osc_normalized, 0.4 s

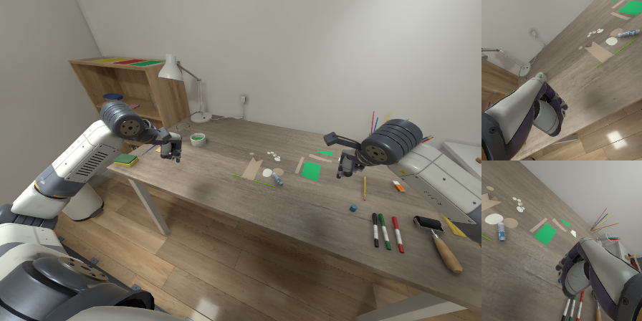R 604 -124 180, 0 0 -100, 100 0 0, 0, tips 21 44 81, 18 48 125, 6 44 74, -10 40 67, -22 39 60. L 462 423 186, 0 0 -100, -100 0 0, 0, tips 21 -45 81, 17 -48 125, 6 -43 74, -10 -41 66, -22 -38 59. Base. Camera 129 36 551, 72 29 -63, 38 -92 0

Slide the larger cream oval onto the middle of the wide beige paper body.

[0.000, 0.000, 0.000, 0.000, 0.000, 0.000, 1.00, 0.000, 0.000, 0.000, 0.000, 0.000, 0.000, 0.000, 0.000, 0.000, 0.000, 0.000, 0.000, 0.000, 0.000, 0.000, 0.000, 0.000, 0.000, 0.000, 0.000, 0.000, 1.00, 0.000, 0.000, 0.000, 0.000, 0.000, 0.000, 0.000, 0.000, 0.000, 0.000, 0.000, 0.000, 0.000, 0.000, 0.000, 0.000, 0.133, 0.000]
